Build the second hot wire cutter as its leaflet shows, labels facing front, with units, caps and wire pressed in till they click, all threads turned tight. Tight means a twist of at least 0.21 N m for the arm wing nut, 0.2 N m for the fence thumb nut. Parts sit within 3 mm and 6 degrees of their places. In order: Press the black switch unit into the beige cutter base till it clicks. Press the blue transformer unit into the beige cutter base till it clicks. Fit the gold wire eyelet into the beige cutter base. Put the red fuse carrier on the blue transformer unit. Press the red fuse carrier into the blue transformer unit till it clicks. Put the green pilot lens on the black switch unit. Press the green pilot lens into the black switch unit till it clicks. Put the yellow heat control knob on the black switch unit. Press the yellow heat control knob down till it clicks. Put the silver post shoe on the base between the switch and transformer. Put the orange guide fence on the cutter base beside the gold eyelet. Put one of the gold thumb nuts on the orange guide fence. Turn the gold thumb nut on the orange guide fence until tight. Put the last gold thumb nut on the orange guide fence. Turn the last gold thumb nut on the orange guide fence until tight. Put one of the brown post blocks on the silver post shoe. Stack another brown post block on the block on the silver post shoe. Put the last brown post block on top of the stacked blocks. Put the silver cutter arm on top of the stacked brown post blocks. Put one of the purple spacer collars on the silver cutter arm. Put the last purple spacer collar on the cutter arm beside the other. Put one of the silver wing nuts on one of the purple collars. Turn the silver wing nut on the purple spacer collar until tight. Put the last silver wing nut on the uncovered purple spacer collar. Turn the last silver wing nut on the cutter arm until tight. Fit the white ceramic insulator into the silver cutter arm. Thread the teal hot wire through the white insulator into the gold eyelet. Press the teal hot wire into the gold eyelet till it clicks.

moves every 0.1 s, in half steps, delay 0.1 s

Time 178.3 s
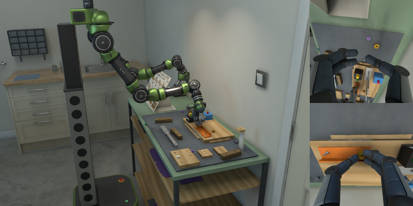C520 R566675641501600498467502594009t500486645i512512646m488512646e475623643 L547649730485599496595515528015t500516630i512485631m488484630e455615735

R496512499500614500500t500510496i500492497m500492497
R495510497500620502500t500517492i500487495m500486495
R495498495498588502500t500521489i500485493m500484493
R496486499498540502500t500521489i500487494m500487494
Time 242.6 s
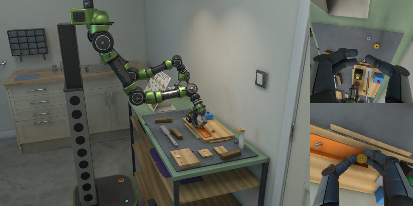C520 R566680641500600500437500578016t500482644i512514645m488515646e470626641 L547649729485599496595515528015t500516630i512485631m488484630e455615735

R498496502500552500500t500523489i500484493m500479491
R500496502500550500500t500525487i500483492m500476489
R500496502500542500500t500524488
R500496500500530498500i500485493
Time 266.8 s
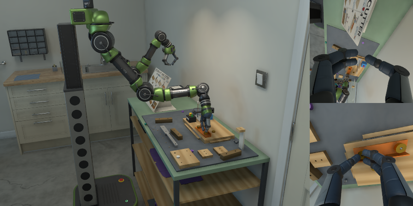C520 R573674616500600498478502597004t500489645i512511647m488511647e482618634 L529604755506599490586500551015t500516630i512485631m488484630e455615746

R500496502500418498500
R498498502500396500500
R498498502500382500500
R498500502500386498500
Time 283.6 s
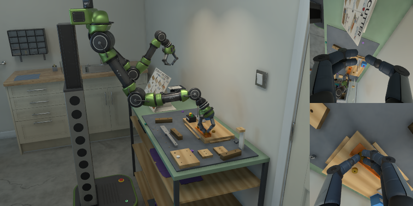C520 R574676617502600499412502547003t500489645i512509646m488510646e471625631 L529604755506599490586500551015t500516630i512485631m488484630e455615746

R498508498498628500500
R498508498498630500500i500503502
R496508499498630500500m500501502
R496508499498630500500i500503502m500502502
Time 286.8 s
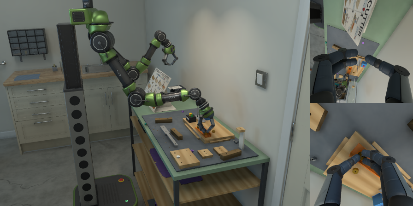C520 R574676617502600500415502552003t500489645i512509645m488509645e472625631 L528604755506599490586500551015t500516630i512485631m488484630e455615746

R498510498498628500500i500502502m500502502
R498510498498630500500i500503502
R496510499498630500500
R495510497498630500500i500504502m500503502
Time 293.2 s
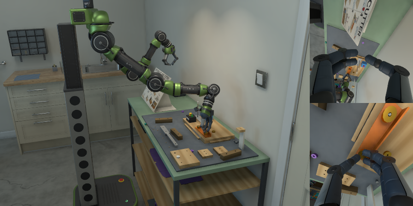C520 R573675616499600499562501578004t500489646i512511647m488510647e499602633 L529604755506599490586500551015t500516630i512485631m488484630e455615746

R498498500498384500500
R498496500498376498500
R496498501498374498500
R498498500498374498500
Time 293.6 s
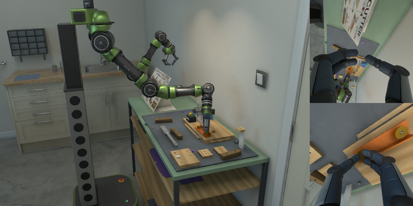C520 R574675616500600499509501600004t500489646i512510647m488510646e489613634 L529604755506599490586500551015t500516630i512485631m488484630e455615746

R498498500500374498500
R500498500500374498500
R498498502500374498500
R500500502500382498500
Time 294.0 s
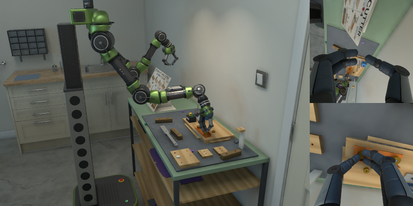C520 R574675617500600499438501578004t500489646i512510647m488510646e476622633 L529604755506599490586500551015t500516630i512485631m488484630e455615746

R500508502499418496500
R500518500500464498500
R496518501502528500500
R494512499502580500500
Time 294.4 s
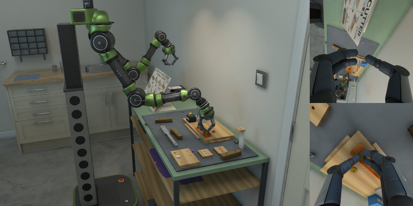C520 R574676617502600499407502536004t500489646i512510647m488510646e470625631 L529604755506599490586500551015t500516630i512485631m488484630e455615746

R496510499500612500500
R498508498500624500500
R496508499498628500500i500503502m500501502
R496508499498630500500
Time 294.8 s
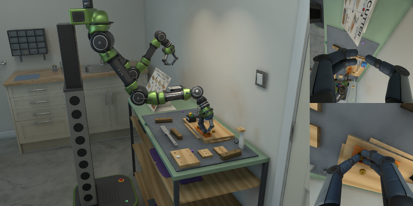C520 R574676617501600499438501579003t500489646i512508645m488509645e476622633 L528604756506599490586500551015t500516630i512485631m488484630e455615746

R496508499498630500500i500504502
R496508499498630500500m500502502
R496508499498630502500i500505502
R493506497498622502500
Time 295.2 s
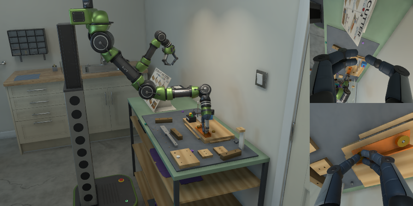C520 R573676617501600499510501600003t500488646i512508646m488508646e488613634 L528604756506599490586500551015t500516630i512485631m488484630e455615746

R493496497498586502500i500506503
R493488497498540502500m500504503
R495486497500474502500i500506503
R498488498500424500500
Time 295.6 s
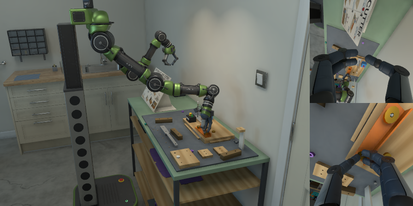C520 R573676617500600499560501580004t500489646i512510647m488510647e499603633 L529604755506599490586500551015t500516630i512485631m488484630e455615746

R496492499500390500500i500499499m500499499
R496494501498378500500i500497498
R496496501498374500500m500498498
R498498500498374498500i500498499
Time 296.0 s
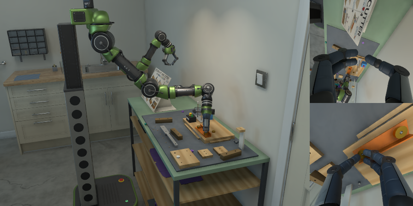C520 R573675616500600500510500600005t500489646i512512648m488511648e489613634 L529604755506599490586500551015t500516630i512485631m488484630e455615746

R498500500498374498500
R500500500500374498500
R498498502500374498500
R500498500499382496500
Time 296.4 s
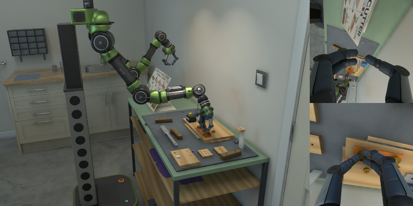C520 R574675617500600499438501579004t500489646i512510647m488510646e476622633 L529604755506599490586500551015t500516630i512485631m488484630e455615746

R498508500499416496500
R498518500500464498500
R498518500502528500500
R496510501502580500500
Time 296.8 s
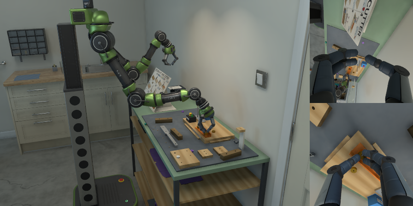C520 R574676617502600499407502536004t500489646i512510647m488510646e470625631 L529604755506599490586500551015t500516630i512485631m488484630e455615746

R496510501502612500500
R498508500500626500500m500501501
R498508498498628500500
R498508498498630500500i500503502
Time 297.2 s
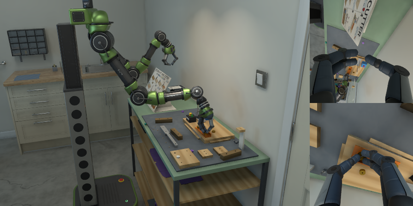C520 R573676617501600500438501579003t500489646i512508645m488509646e476622633 L528604755506599490586500551015t500516630i512485631m488484630e455615746

R496508499498630500500m500502502
R496508499498630500500i500503502
R496508499498630502500i500504502
R495506497498622502500
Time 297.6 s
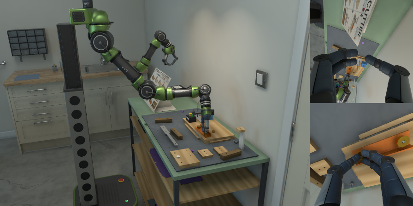C520 R573676617501600499510501600003t500489646i512508645m488508646e488613634 L528604756506599490586500551015t500516630i512485631m488484630e455615746

R495496497498586502500i500505503m500504503
R495486495498540502500i500506503
R495486497498474502500
R498488498500424500500m500503501
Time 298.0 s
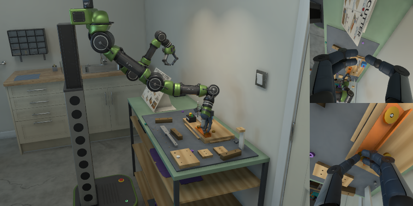C520 R573676617499600499560501580004t500489646i512510647m488510647e499603633 L529604756506599490586500551015t500516630i512485631m488484630e455615747

R496492501500390500500i500499499m500499499
R496494501498378498500i500497498
R496496501498374498500
R498498500498374498500m500499499
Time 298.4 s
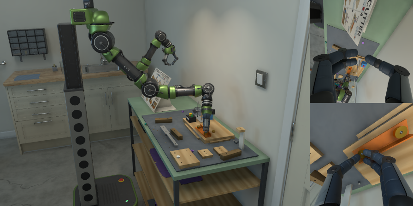C520 R574675616500600499510501600005t500489646i512512647m488511648e489613634 L529604755506599490586500551015t500516630i512485631m488484630e456615746

R500498498498374498500i500499500
R498500500498374498500
R498498500500374498500
R498500502500382498500
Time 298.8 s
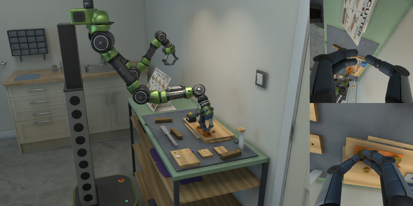C520 R574675616500600499438501579004t500489646i512510647m488510647e476622633 L529604755506599490586500551015t500516630i512485631m488484630e455615746

R500508500500418498500
R498518500500464498500
R498518500502528500500
R496510501502578500500
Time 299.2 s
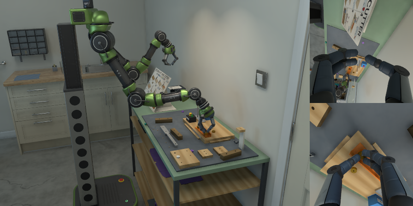C520 R574676617501600499407502536004t500489646i512510647m488510647e470625631 L529604755506599490586500551015t500516630i512485631m488484630e455615746

R496510501500612500500
R498508498500626500500i500502501
R498508498498630500500i500503501
R498508498498630500500i500504502m500502502
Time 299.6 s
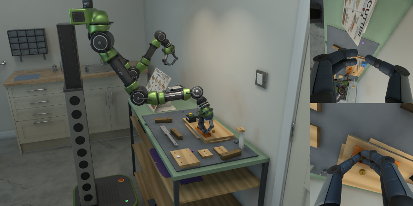C520 R573676617501600500438501579002t500489646i512508645m488509646e476622633 L528604755506599490586500551015t500516630i512485631m488484630e455615746

R496508499498628500500
R496508499498628500500i500504502
R495508497498630502500i500505502
R495506497498624502500i500505503
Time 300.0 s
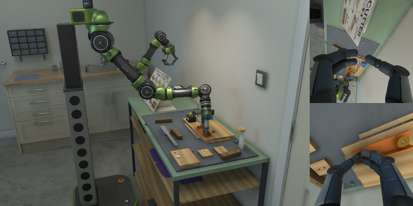C520 R573676617501600500509500600002t500489646i512508645m488508646e488613634 L528604756506599490586500551015t500516630i512485631m488484630e455615746

R493496497498588502500i500506503m500504503
R493486497
R493486497i500507503m500504503
hold
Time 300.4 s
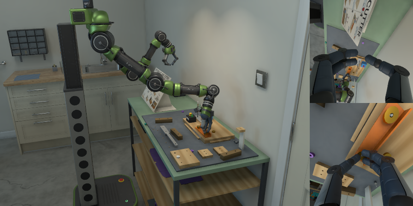C520 R573676617500600499561501580004t500489646i512510647m488510647e499603633 L529604755506599490586500551015t500516630i512485631m488484630e455615746

Ri500499499m500500499
Ri500496498m500498498
R496494501
hold
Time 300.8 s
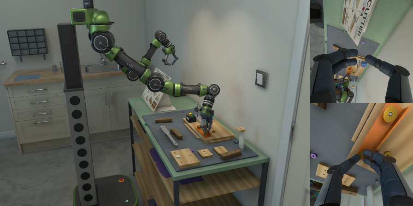C520 R573675616499600499562501579006t500489646i512512648m488511648e499603633 L529604755506599490586500551015t500516630i512485631m488484630e455615746

hold
R498498500500458500500
R498498500500416500500
R496498501500386500500
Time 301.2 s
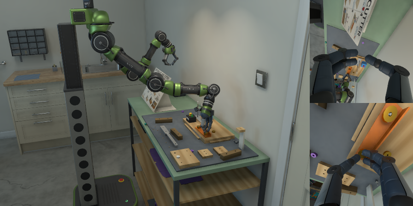C520 R573675616499600499558501582004t500489646i512510647m488510647e498603633 L529604755506599490586500551015t500516630i512485631m488484630e455615746

R498496500498376498500
R498498500498374498500
R498498500498374498500
R498498500498374498500
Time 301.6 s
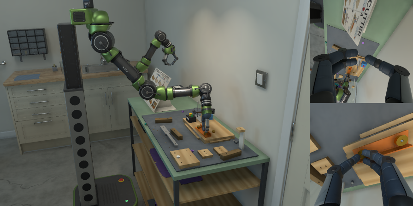C520 R573675616500600499490501600004t500489646i512510647m488510647e485616634 L529604755506599490586500551015t500516630i512485631m488484630e455615746

R500498502500374498500
R500498502500374498500
R500500502500382498500
R498508500500418498500
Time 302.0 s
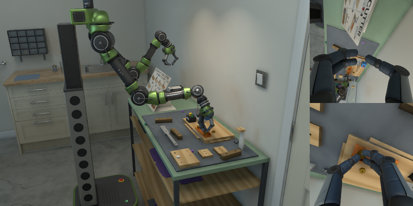C520 R574675617500600499424501565004t500489646i512510647m488510647e474624632 L529604755506599490586500551015t500516630i512485631m488484630e455615746

R498518500500464498500
R498518500502528498500
R496512501502580500500
R496510501502612500500
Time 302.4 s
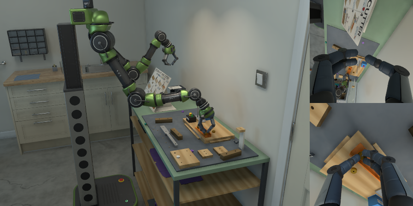C520 R574676616501600499408502540004t500489646i512510646m488510646e471625631 L529604755506599490586500551015t500516630i512485631m488484630e455615746

R498508500500624500500
R498508498498628500500i500503501
R498508498498630500500
R496508499498630500500i500504502m500501502
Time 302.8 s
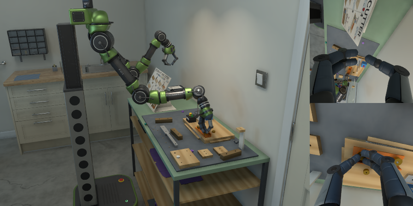C520 R573677616501600500454501589002t500489646i512507645m488509646e478621634 L529604755506599490586500551015t500516630i512485631m488484630e455615746

R496508499498630502500i500504502m500501502
R496508499498630502500i500505503
R493506497498622502500m500502502
R493496497498586502500i500506502
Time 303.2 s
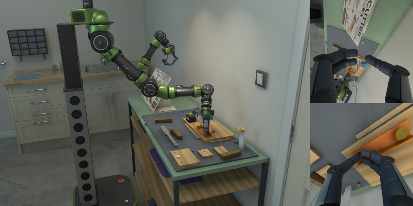C520 R573676617501600500528500596003t500488646i512508646m488509646e492609634 L528604756506599490586500551015t500516630i512485631m488484630e455615746

R493486495498540502500i500507502
R495486497498476502500i500506502
R495488497498424502500i500502501
R494492501498390500500i500498500m500499500
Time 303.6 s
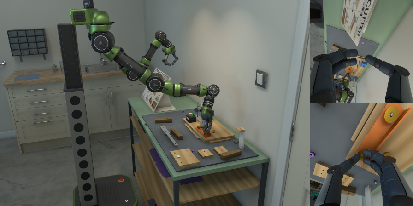C520 R574675616500600499556501583006t500489646i512513647m488511648e498604633 L529604755506599490586500551015t500516630i512485631m488484630e455615746

R496494501498378500500i500497499m500499499
R498496500498374500500i500497499
R500498500498374500500i500498499
R500500500500374498500
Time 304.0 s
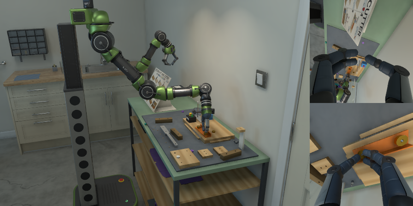C520 R573675616500600499491501600005t500489646i512511647m488510647e485616634 L529604755506599490586500551015t500516630i512485631m488484630e455615746

R498498500500374498500
R498498500500374498500
R498498502500382498500
R500508502499416496500
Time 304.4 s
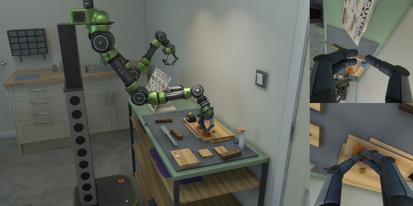C520 R574675616500600499424501566004t500489646i512510647m488510647e474624632 L529604755506599490586500551015t500516630i512485631m488484630e455615746

R498518500502464498500
R498518500502528498500
R496510499502580500500
R496510499500612500500
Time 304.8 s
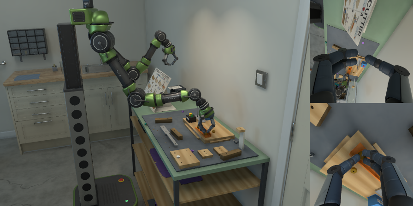C520 R574676616502600499408502540004t500489646i512510646m488510646e471625631 L529604755506599490586500551015t500516630i512485631m488484630e455615746

R498508500500624500500
R498508500498628500500
R498508498498630500500i500503501
R498508498498630500500i500504502
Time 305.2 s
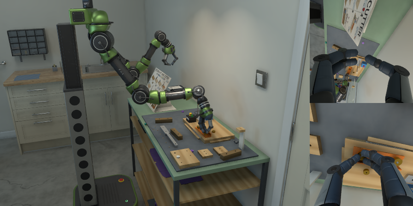C520 R573677616501600500454501589003t500489646i512507645m488510646e478621634 L528604755506599490586500551015t500516630i512485631m488484630e455615746

R496508499498630502500i500505502m500500502
R494508499498630502500
R492504497498622502500i500506503
R492496497498588502500i500506503
